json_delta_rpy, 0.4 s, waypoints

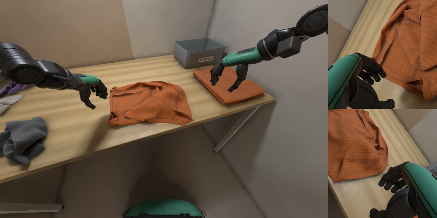R 523 -217 165, 1 0 -100, 66 75 1, 46, tips 15 16 124, 21 77 125, 4 78 125, -12 78 122, -28 80 109. L 498 257 108, 3 10 -99, -95 30 0, 44, tips 15 -18 124, 21 -76 125, 4 -76 125, -12 -77 122, -27 -79 109. Base. Head 0 34. Camera 187 0 403, 67 0 -74, 0 -100 0

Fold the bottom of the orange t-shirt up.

{"right": {"position": {"x": 0.0, "y": 0.0, "z": -0.1}, "thumb": {"thumb_x": -0.2, "thumb_y": -0.7, "thumb_z": 0.0}, "index": {"index_x": 0.0, "index_y": -0.1, "index_z": 0.0}, "ring": {"ring_x": 0.0, "ring_y": 0.1, "ring_z": 0.0}, "little": {"little_x": 0.2, "little_y": -0.2, "little_z": -0.2}}, "left": {"position": {"x": 10.3, "y": -97.8, "z": -40.8}, "rotation": {"roll": 0.0, "pitch": -0.3, "yaw": 23.8}, "thumb": {"thumb_x": 0.1, "thumb_y": 0.2, "thumb_z": 0.0}, "index": {"index_x": 0.0, "index_y": -0.1, "index_z": 0.0}, "middle": {"middle_x": 0.0, "middle_y": 0.5, "middle_z": 0.0}, "ring": {"ring_x": 0.0, "ring_y": 0.2, "ring_z": 0.0}, "little": {"little_x": -0.1, "little_y": -0.2, "little_z": -0.1}}, "base": {"forward": -0.1, "left": 0.0, "turn_left": 0.0}}
